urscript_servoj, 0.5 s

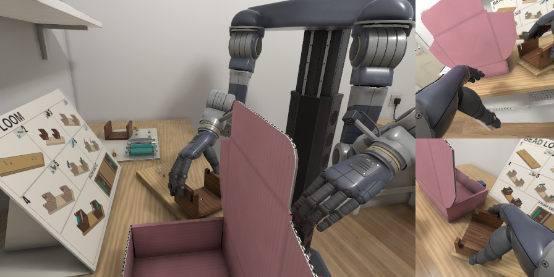R joints -14 14 -15 101 -6 -67 47, 504 16 75, 14 41 -90, 99 -15 9, 96, tips 16 -9 123, 21 109 122, 4 103 126, -12 110 120, -28 106 101. L joints 35 7 0 114 45 -88 -30, 442 258 106, 18 -31 -93, -95 20 -25, 96, tips 15 12 123, 21 -106 124, 4 -106 125, -13 -107 122, -28 -104 102. Torso joints 578. Base. Camera 869 392 391, -67 -66 -34, -71 70 3
servoj([-0.2522, 0.2450, -0.2641, 1.7649, -0.1038, -1.1767, 0.8150]) # right
rq_move(0) # right
set_thumb([0.016, -0.009, 0.123]) # right
set_index([0.021, 0.109, 0.122]) # right
set_middle([0.004, 0.103, 0.126]) # right
set_ring([-0.012, 0.110, 0.120]) # right
set_little([-0.028, 0.106, 0.101]) # right
servoj([0.6028, 0.1231, -0.0083, 1.9821, 0.7867, -1.5418, -0.5319]) # left
rq_move(0) # left
set_thumb([0.015, 0.012, 0.123]) # left
set_index([0.021, -0.106, 0.124]) # left
set_middle([0.004, -0.106, 0.125]) # left
set_ring([-0.013, -0.107, 0.122]) # left
set_little([-0.028, -0.104, 0.102]) # left
set_torso([0.578])
set_base([0.000, 0.000, 0.0000])

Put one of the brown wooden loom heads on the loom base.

servoj([-0.2495, 0.2221, -0.2633, 1.7430, -0.1093, -1.1322, 0.8162]) # right
rq_move(30) # right
set_thumb([0.010, 0.008, 0.125]) # right
set_index([0.020, 0.090, 0.127]) # right
set_middle([0.005, 0.089, 0.126]) # right
set_ring([-0.011, 0.100, 0.123]) # right
set_little([-0.028, 0.105, 0.101]) # right
set_base([0.000, 0.000, 0.0001])
